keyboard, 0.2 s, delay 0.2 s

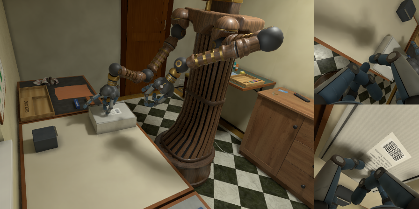R -275 714 1216, -20 97 -14, 47 -4 -88, 28, tips 0 -20 172, -26 0 114, 1 28 178, -140 0 161. L 12 557 1044, -52 85 -7, -77 -50 -41, 4, tips 0 22 177, -26 0 113, -1 -2 174, -139 0 161. Base. Camera 1568, 4 47 88, 100 -9 0

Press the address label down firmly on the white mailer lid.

R> d4 r1 w6 i1 z6 thumb 0 0 -1 middle -5 -7 0 L> x1
